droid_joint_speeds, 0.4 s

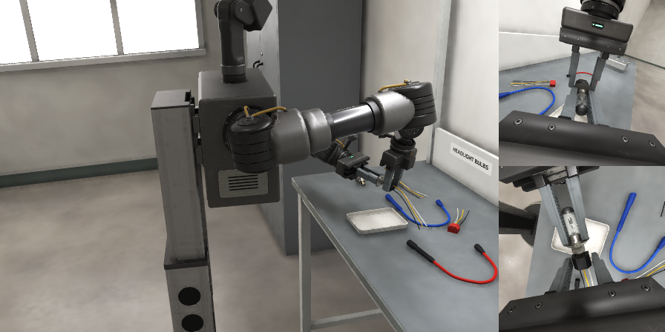R joints 97 -7 -102 73 -71 19 48, 506 74 146, -13 16 -98, 82 57 -2, 36. L joints 15 45 -35 127 -23 -15 -130, 477 116 152, 57 -80 -21, -82 -58 0, 18. Torso joints 789. Base. Camera -18 -1238 763, 7 93 -37, 99 -10 -5

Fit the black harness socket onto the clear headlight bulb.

[0.00, 0.03, -0.02, -0.01, 0.00, 0.01, -0.05, 0.64, 0.00, 0.00, 0.00, 0.00, 0.00, 0.00, 0.00, 1.00, 0.000, 0.000, 0.000, 0.000]
